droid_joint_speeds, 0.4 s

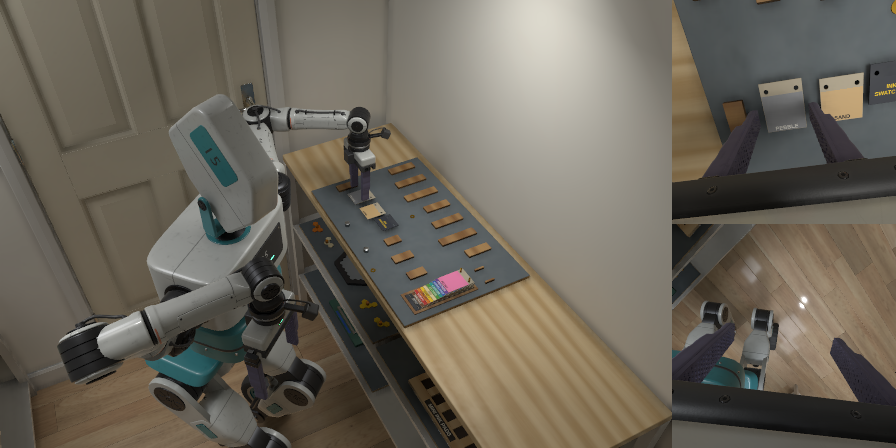R joints -10 134 46 119 -38 91 -128, 297 -224 249, 0 0 -100, 0 -100 0, 128. L joints 84 129 -80 116 96 -93 35, 160 578 50, 0 0 -100, 74 -67 0, 65. Torso joints 243. Base. Camera 727 -838 1308, -31 67 -68, 92 39 -3

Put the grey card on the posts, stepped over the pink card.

[0.00, 0.00, 0.00, 0.00, 0.00, 0.00, 0.00, 0.00, 0.00, 0.00, -0.03, 0.01, -0.01, 0.02, 0.00, 0.49, 0.000, 0.000, 0.000, 0.000]
